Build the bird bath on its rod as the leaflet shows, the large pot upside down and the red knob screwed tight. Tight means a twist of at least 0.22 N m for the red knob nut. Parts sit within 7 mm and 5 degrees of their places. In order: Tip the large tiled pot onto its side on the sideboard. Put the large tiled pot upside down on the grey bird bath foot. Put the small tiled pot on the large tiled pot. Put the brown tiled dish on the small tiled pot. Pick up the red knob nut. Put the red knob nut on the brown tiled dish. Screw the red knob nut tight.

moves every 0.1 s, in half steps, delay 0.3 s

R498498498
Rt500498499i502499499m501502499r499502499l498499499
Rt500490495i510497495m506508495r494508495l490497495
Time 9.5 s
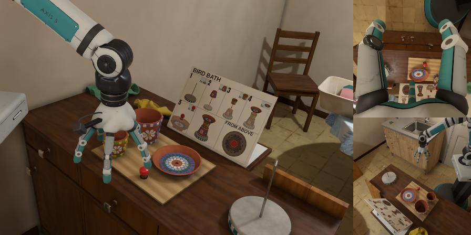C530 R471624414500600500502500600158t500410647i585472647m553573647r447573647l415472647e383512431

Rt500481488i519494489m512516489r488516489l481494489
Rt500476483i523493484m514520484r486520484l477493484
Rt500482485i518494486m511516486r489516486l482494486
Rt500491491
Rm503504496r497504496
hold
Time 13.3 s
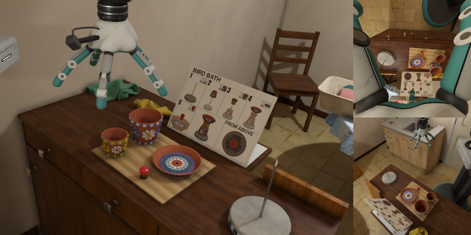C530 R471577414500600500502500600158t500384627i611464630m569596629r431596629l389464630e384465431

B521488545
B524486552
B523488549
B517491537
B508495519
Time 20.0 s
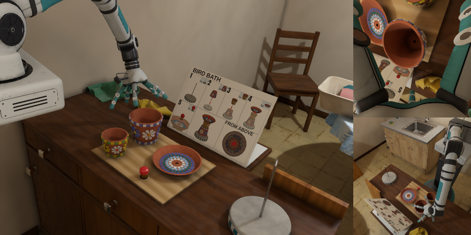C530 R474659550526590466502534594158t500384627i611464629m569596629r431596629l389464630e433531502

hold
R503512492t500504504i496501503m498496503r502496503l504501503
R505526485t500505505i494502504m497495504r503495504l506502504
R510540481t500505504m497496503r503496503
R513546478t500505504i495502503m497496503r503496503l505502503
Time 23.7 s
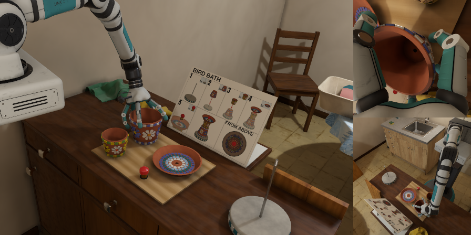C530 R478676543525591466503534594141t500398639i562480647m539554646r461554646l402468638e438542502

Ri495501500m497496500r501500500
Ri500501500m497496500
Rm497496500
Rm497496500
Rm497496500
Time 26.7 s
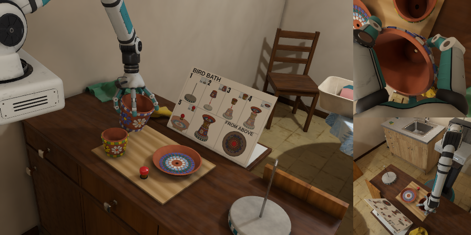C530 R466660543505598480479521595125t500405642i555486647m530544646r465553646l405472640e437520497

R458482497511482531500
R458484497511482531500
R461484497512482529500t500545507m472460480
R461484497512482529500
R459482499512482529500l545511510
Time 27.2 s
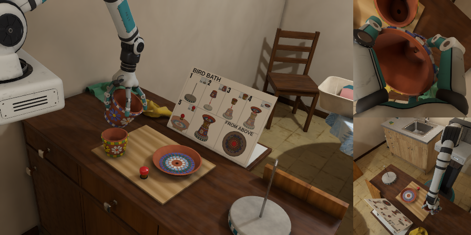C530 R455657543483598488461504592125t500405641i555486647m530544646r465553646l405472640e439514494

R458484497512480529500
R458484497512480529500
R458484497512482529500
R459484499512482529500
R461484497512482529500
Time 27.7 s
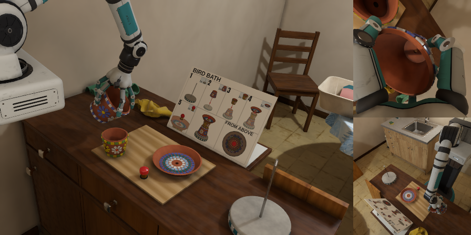C530 R443654543459591494447482583125t500405641i554486647m530544646r464552646l405472640e441514493

R461486497512482529500
R459488496512482529500
R458494497512482529500
R459508499511482528500t500544507i457511485m473460481l544511510
R462528496509484526500
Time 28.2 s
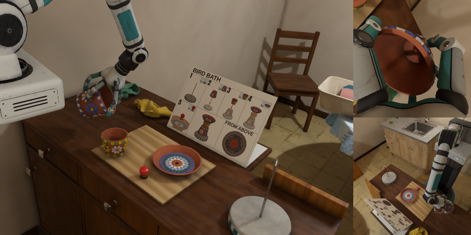C530 R430651543436576494441456567125t500405641i554486647m529544646r464552646l405472640e443518494

R469550498508486522500
R476566497507490518500
R485570497505494512500
R492564497502498506500
R497544497
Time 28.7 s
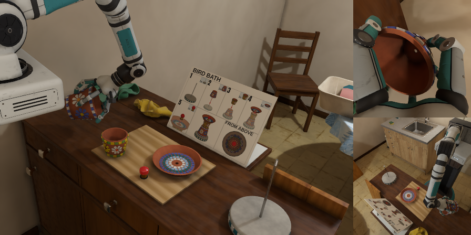C530 R419659543421561489444437554125t500404641i554486647m529544646r464552646l404472640e443533498

R500524497t500543507r527456485l543512510
R503506497
hold
R500496497
hold
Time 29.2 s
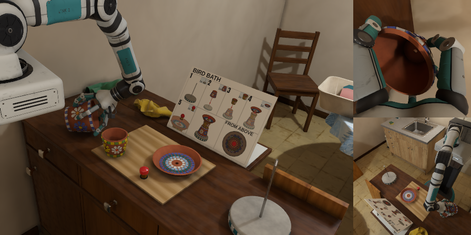C530 R417672543419558489445434552125t500404641i554486647m529544646r464552647l404472639e444550500

hold
hold
R502504496500498503500
R503514495500496506500t499543507r528456485l543514510
R502518496
R502514499
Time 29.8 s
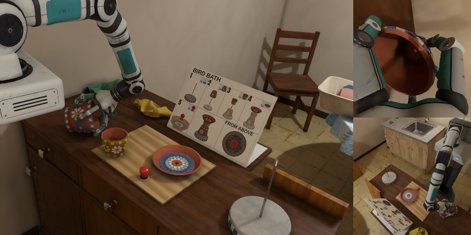C530 R417673543419558489445434552125t500404641i554486647m529544647r464552647l404471639e444550500

R500506497501500502500
hold
hold
Rt499542507
R500498497t499531508i467509491m479469489r521466492l532511510
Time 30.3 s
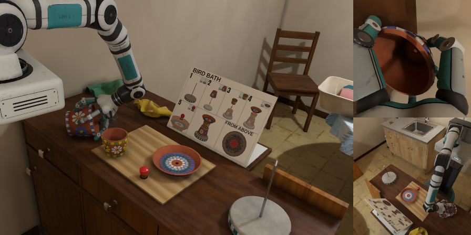C530 R418677543418556487446433551125t500404641i554486647m529544647r464552647l404472639e444557500

R500496497t500510504i488503499m493489498r508488500l510504505
R500494497t500499500i500499500m500499500r500500501l499500500
Rm500500499r499500500
R500492497i501500500m500501500l501500500
R506482498t500501501m500501500r500500499l501500500
R513466499502500499500t500499500i503500500m502502500r499502500l499500498
R518444500500500494500t500501502i507497500m506506500r495507500l493497496
R521428500501502489500t500505504i513494499m510511500r491512500l487494492
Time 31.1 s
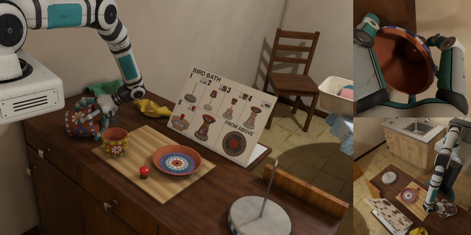C530 R418676543418556487446433551130t500401640i556485647m530545647r462553647l401470638e444557500

R517432501500504482500t500504504i518492500m513515500r488515500
R507442499499506474500t500500501i520491499m514517500r488515499
R496456495499508469500t500496497i521492497m514518499r490512496
R489468494501508465500t500493495i518493494m513518495r493510495
R485478495501508465500t500494495i514495494m510514494r495507495
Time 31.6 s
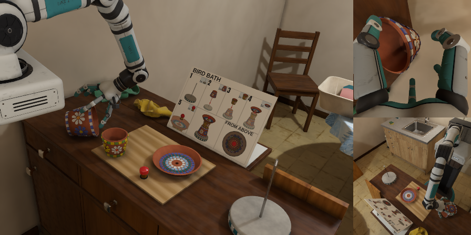C530 R423661544424564490441439552151t500404644i572478647m542558647r452568647l388464629e445539499

R483482496501510465500t500497498i508497496
R483484496501510465500t500501500m503504497
R482484494501508465500t500503501r499501499
R482484494500508463500t500503502
R482484494500510463500
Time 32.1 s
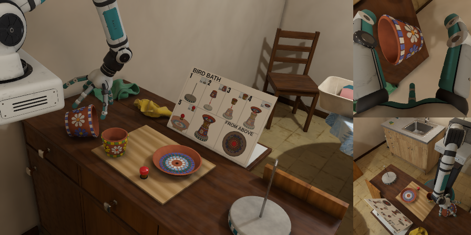C530 R420655543448585496429460558158t500396639i594470641m558580642r442580641l387464629e435516496

R482484494501510465500
R483484496501510465500
R483484496501508467500
R485484497501508470500
R489482496500506479500
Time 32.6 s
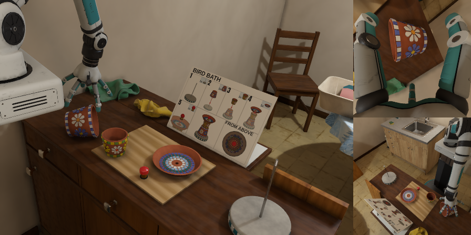C530 R416652543479598499425484565158t500400641i595469641m558581641r441581641l387464629e421503494

R493478498501504486500
R496484495502504487500
R493494495504504486500
R490506495506504482500
R486516493507506475500
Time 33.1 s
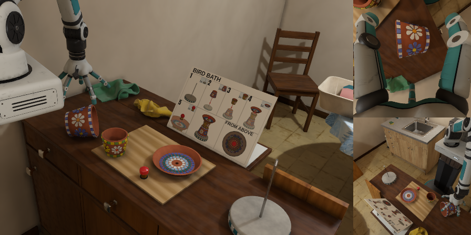C530 R414648543500600501427499569158t500400641i595469641m558581641r441581641l387464629e411497491

R486522493509508474500
R485522495509508474500l502500501
R486522496510508472500
R485524495511508470500l503500502
R483526496511508467500l503501502
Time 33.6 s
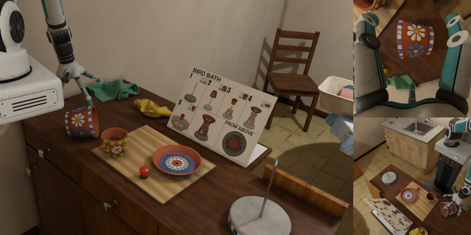C530 R411651542520598506432509573158t500400641i595469641m558581641r441581641l387464629e402498492

R483528496512510465500l503501502
R483530496515510466500l503501502
R482530494514508464500l503501502
R482528494512508465500l503501502
R483528496512510465500l503501502
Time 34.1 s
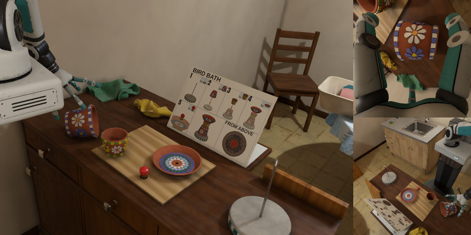C530 R408659542548587512443521579158t500400641i595469641m558581641r441581641l392465632e388508497

R483530496512510465500l503501502
R483532496512508465500l503501502
R485532495511508467500l503501502
R485530495512508468500l503501502
R486528496512508468500l503501502
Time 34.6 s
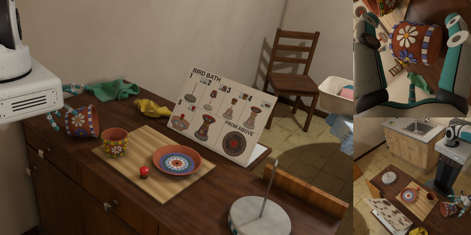C530 R404666542575565516458528586158t500400641i595469641m558581641r441581641l396466635e372527500

R489524496510508472500l503501502
R492520497509506479500l503501502
R495512497505502488500l503501502
R497504497502500493500l503501502
R499500498l503501503
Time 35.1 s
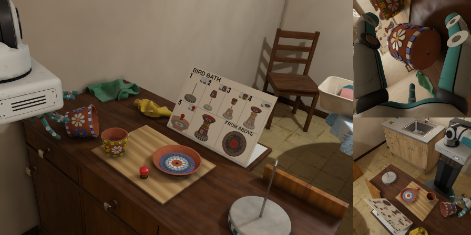C530 R400673541590542514472529591158t500400641i595469641m558581641r441581641l400467637e362552498

Rl503501502
R502500499500500500500
hold
hold
hold
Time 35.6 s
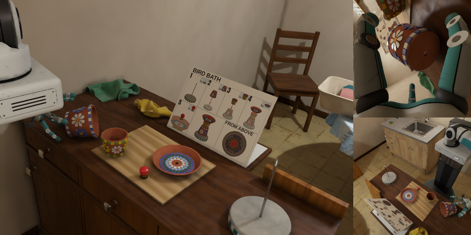C530 R399675541593535514475529592158t500400641i595469641m558581641r441581641l404469640e361559497

R510498496t500501500i499500500
R521498497502502499500t500505503i495501503m498497503r502497503l504501503
R534500497500504497500m497496503
R540502497i496501503m497496503r503496503l505502503
R536502498t500503502i496502503m496495504r504494504l506502504
R524502500i495502503m497496503r504494503l506502503
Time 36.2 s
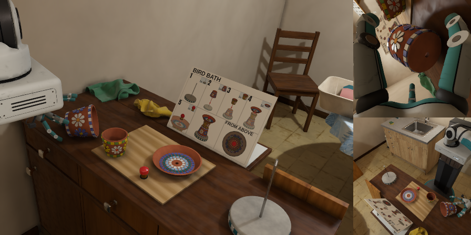C530 R402675541593535514476528593158t500401641i594470641m558580641r442580641l406469641e362559498

R516502500t500503501i494502502m497495502l505502502
R507502499t500503501i494502501m496494501r503496501l506502501
R504502499t500503502m499499501r503496501
Rt500503501i495502500m501502500r504495500l505502500
R502500499t500504501i495502500m502502500r503496500l505501500
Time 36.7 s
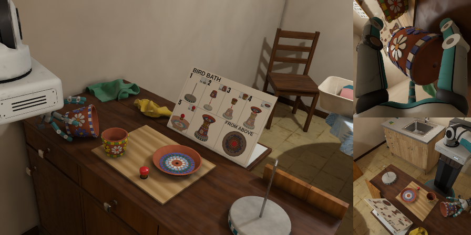C530 R409676541593534512477529593158t500406645i588472646m554575646r446574646l413472646e367559500

Rt500504500i495502500r503497500l505501500
Rt500505500i495501500r503496500l505501500
Rt500504500i495501500m500499500r503496500l504502500
Rt500504500i499500500r502496500l504502500
Rt500504500i501500500r502496500l504502500
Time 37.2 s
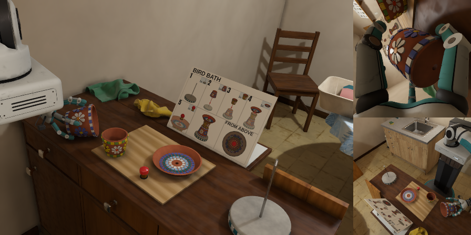C530 R410677541593534512477529593158t500412647i578475647m554575646r451567647l422474647e367560500

Rt500504500r503496500l504501500
Rt500503500l504501500
Rt500503500r503496500l505501500
Rt500503500r503496500
Rt500503500r503496500l505501500
Rt500502500r503496500l505502500
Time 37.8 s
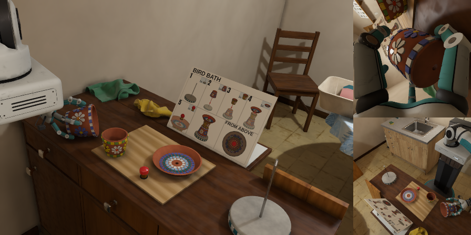C530 R410677541593534512477529593147t500421647i576475646m554575645r457559647l430477647e367560500

Rt500502500r503496500
Rt500502500r503496500l505502500
Rt500502500r503496500l505502500
Rt500502500r503496500l505502500
Rt500502500r503496500l505502500
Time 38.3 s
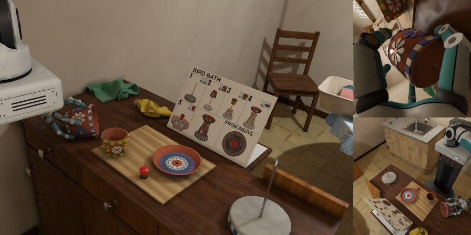C530 R410677541593534512477529593139t500426647i576475646m554575645r461553647l437480647e367560500

Rt500502500r500501500l505501500
Rt500502500r500501500l505501500
Rt500502500l505501500
Rt500502500l505502500
Rt500502500l505502500
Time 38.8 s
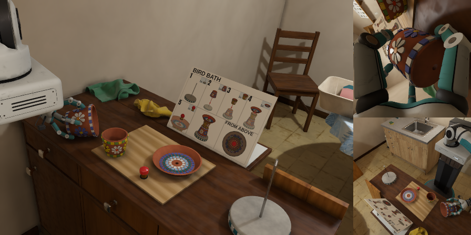C530 R410677541593534512477529593135t500428647i577475646m554575645r463550647l444482647e367560500

Rt500502500l499500500
Rt500502500l499500500
Rt500502500
hold
Rt500501500
Rt500501500
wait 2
Rt500498500
Rt500504500i487504502m493490504r507490499l511504498
Rt500517499i469510502m482475507r517476496l527509494
Rt500530496i453515497m470459505r526464488l541513485
Rt500528495i449518495m469457503r528463486l543515483
Rt500522496i450520494
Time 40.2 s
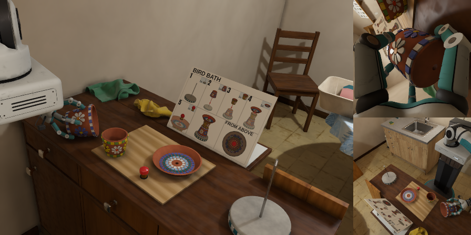C530 R410677541593534512477529593130t500433647i575476647m553574646r464550646l447483646e367560500

Rm476461502r528467486
R502496496t500522495
R502490499501500502500m478461501
R502488499l538515484
R500488497
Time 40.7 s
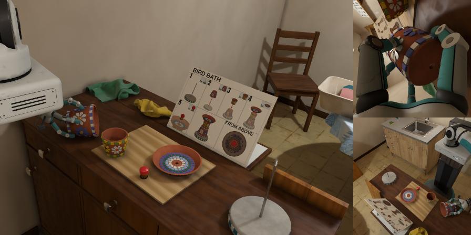C530 R409676541594533513477529593111t500445647i571473647m544566649r465544646l452483646e367560500

R499486498i452523494m477461501r526469486l534513486
R499486498m477460501l532512487
R499486498t500519496i452524494l530511488
R500486497i452524494m477459501r525471487l528510488
R500486497i452525494m477458500r525472487
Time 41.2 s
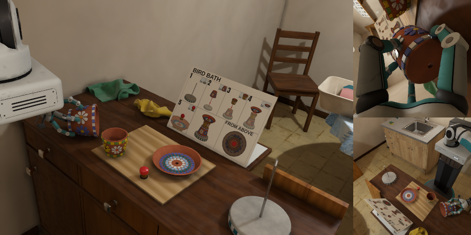C530 R410674541594532513477528593106t500447646i571472647m545565649r467541646l459485645e367558500

R500484497t500517496i452525494r525473487l526509489
R499484498i452526494
R499484498m478458500
R500484497i453527494r525474487
R500482497m478457500l525508490
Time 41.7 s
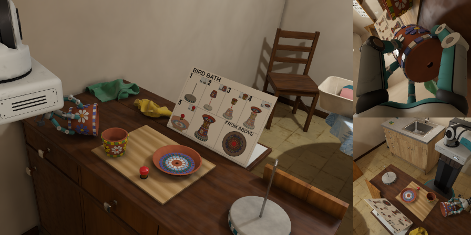C530 R410672541593533513477528593104t500449646i572472647m546565649r469540646l462486645e367555500

R500470497500500497500l524508490
R500454497i453528494m478456500
R502430496t500516496r525475487l523508490
R503408495502504499500l522507491
R514396488506508500500m478455499
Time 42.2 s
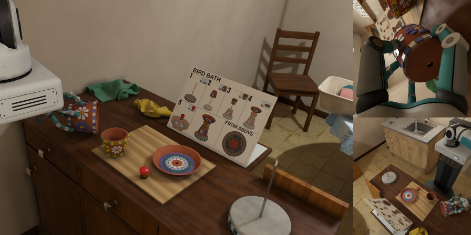C530 R410667541593533513477528593104t500449646i572472647m547564649r469539646l463486645e366550500

R527396479510510502500i453529493
R546408468514516504500i453529494m478454499l521507492
R561422458518522506500r525476488l521506492
R572446448522526507500i453530494m479454499
R575464446525526507500t501515497l520506493
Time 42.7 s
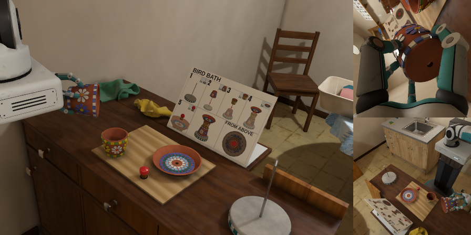C530 R412647540593534511479526594104t500450646i572472647m547564649r470539646l463486645e369527498

R576476444525528507500l519506493
R578478446525528507500t501515497i453531494m479454499r525477488
R578478446525528507500m479453498l518506493
R576478444525528507500i454531493
R575478443523528509500t501515497m480453499l517505494
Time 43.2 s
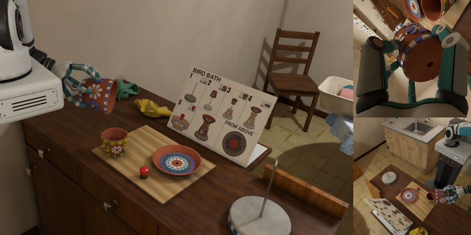C530 R432631526591541497501503600103t500450646i573472647m547564649r470539646l463486645e383509496

R576478444523526509500t501515496i454532493m480454499r525478488
R576476444525526507500t501515497r525478489l516505495
R576476444525528507500t501515497m480453499
R576478444523528509500t501515497r525479489l515505495
R576478444523526509500t501515497i454533494
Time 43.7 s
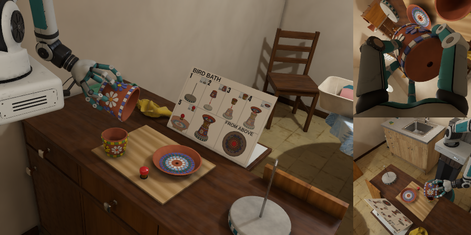C530 R453627511585551485528482594103t500449646i573472647m547564649r470539646l464485645e401497491

R576476444525526507500t501515496i454533493m482454498
R576476444525528507500t501515496i454534493l514504495
R576476444525528507500t501515496r524480489
R576476444525526507500t501515497l513504496
R576476444525526507500t501514497i455534493m483454498
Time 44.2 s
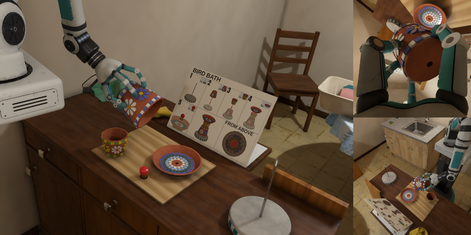C530 R474623496575563478552466578103t500449646i573472647m547563649r470539646l464485645e420486480

R578476443525526507500t501514497l512504496
R578478443525526507500t501514497i455535493m483453498
R576478444523528509500t501514497r524481490
R576476444523528509500t501514497m484453498l511504497
R578476443525526507500t501514497
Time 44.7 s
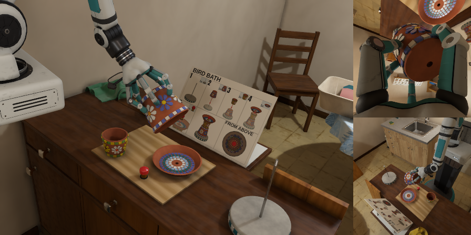C530 R495618481563574476573456552103t500449646i573472647m547563649r470539646l464485645e433478463

R576476442525526507500t501514497l510503497
R576476444525526507500t501514497i455536493r525482490
R576476444525526507500t501514497m484452498
R578476443525528507500t501514497
R578476443525528507500t501514497m485452498
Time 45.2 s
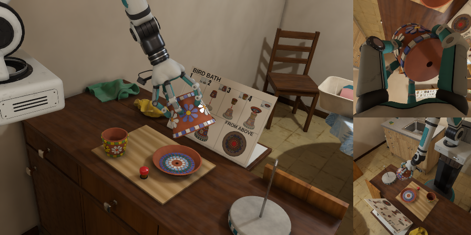C530 R516614466549585480586455521103t500449646i573472647m547563649r470539646l463485645e441474447

R578476443525526507500t501514497l510503497
R578476443525526507500t501514497i456537492
R576476444525526507500t501514497r526482490
R576476444525526507500t501514497r526483490l509502497
R576476444525526507500t501513497
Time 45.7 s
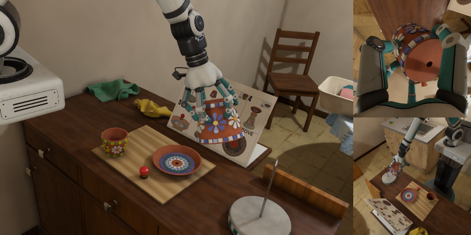C530 R537609451538592489591461488103t500449646i573472647m547563649r470539646l463485645e449475436

R576478444527528506500t501513497
R573478444527528506500t501513497i456538492l509502498
R570478447524526506500t501513498m484452498r527483490
R566480451521522506500t501513498
R549490462517518504500t501513498
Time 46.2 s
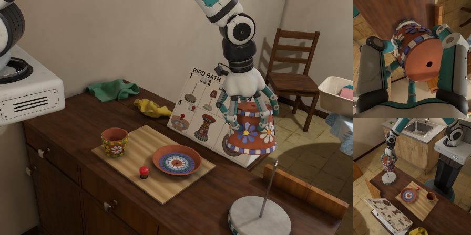C530 R556605438529596502588474461103t500449646i573472647m547563649r470539646l463484645e461482426

R532500475513512502500t501513497
R512500490t501513497
R500496497t501513497i456537492r528484489
Rt501513497m485453498
Rt501513497
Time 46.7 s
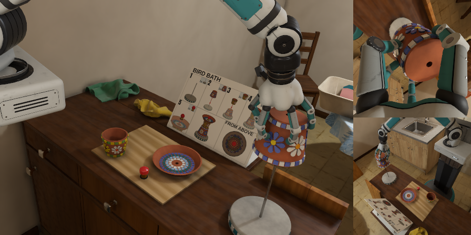C530 R574603425523596515579491439103t500449647i573473647m547563649r470539646l463484646e471492418

Rt501513497
Rt501513497
R496492501502502499500t501513497
R494492502t501513497
Rt501513497
Rt501513497
